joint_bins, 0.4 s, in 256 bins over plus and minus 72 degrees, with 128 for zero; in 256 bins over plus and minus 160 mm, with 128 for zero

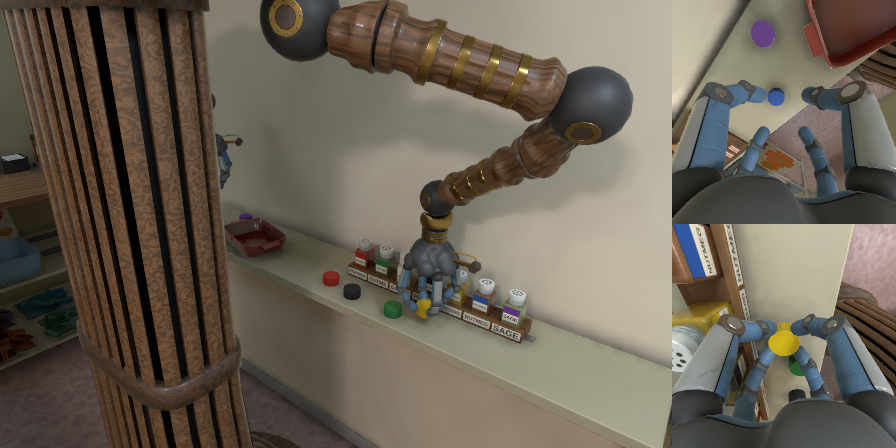R joints 69 79 -139 120 51 -57 -65, 417 -339 905, -1 0 -100, -69 73 0, 40, tips 0 -27 178, 28 0 177, 1 32 178, -32 0 178. L joints -75 -55 81 115 54 -97 100, 441 559 1035, 0 0 -100, 0 -100 0, 75, tips 0 47 179, 47 0 179, 0 -47 179, -47 0 179. Torso joints 575. Base. Camera -485 -783 1531, 71 59 -39, 64 -77 1

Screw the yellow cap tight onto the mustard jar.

125 146 135 138 144 130 109 34 128 128 128 128 128 128 128 128 128 128 128 128 128 128 128 128 128 128 128 98 128 128 128 128 128 128 128 128 128 128 128 128 128 128 128 128
